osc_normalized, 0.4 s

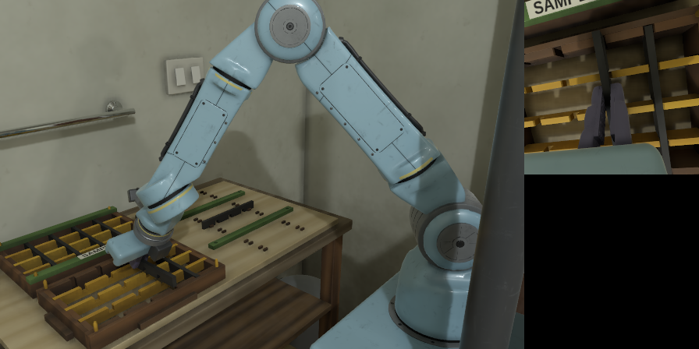R 521 297 61, 55 1 -84, 2 -100 0, 7. Base. Camera -173 700 500, 64 -69 -33, -73 -68 -1

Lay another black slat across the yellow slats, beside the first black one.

[-0.007, 0.000, -0.051, -0.001, -0.045, -0.001, 1.00, 0.000, 0.000, 0.000]
